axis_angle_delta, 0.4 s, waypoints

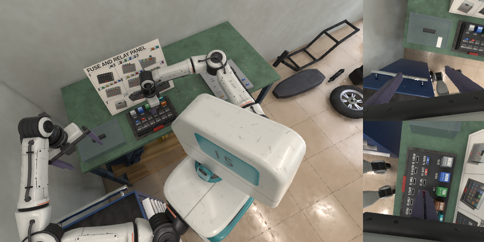R 519 -77 924, 2 9 -100, 95 -32 -1, 4. L 468 283 1116, 0 0 -100, 0 -100 0, 128. Base. Camera 25 133 1822, 34 -27 -90, -71 -70 -5

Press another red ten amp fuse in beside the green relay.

right position: 0.9 2.8 -0.6; rotation: 0.37 -0.92 0.13 0.8; gripper: 0.0
left position: 0.0 -0.1 -0.1; rotation: -0.98 0.18 -0.05 0.1
base: 0.0 0.0 0.0
